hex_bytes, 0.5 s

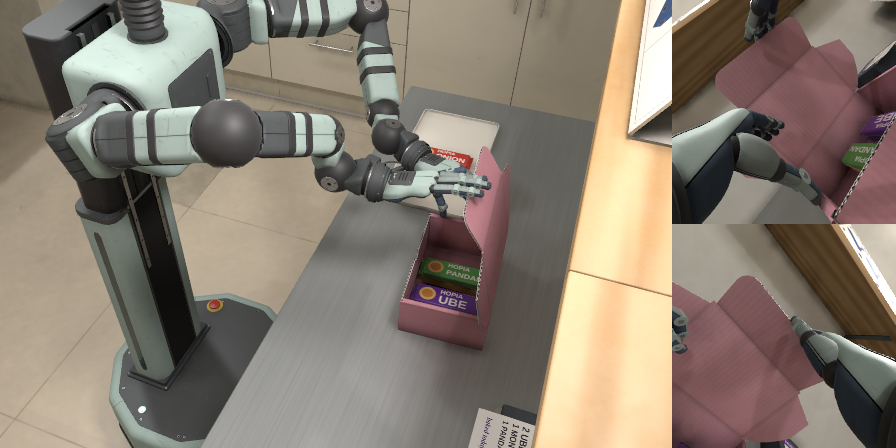R 182 740 806, 70 68 -22, 64 -74 -22, 24, tips 47 87 62, 22 120 83, 3 129 85, -15 122 82. L 221 835 919, 48 71 -51, -50 70 51, 81, tips 14 9 102, 18 -89 104, 3 -89 105, -11 -91 103. Base. Camera 1779, -1 69 72, 100 1 0

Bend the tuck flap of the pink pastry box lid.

7FB7168867F67FE800B5280080080080A7F37FF800800800800800800800800800800800800000800800800800800800800800800800800800800800800
